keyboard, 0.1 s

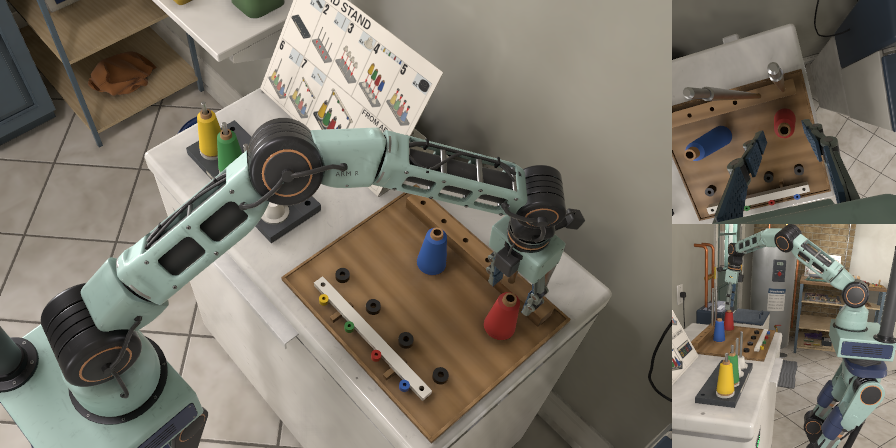R 295 1058 609, 8 100 6, 64 -1 -77, 64. Base. Camera 1209, 0 82 58, 100 1 0

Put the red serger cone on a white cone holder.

> f7
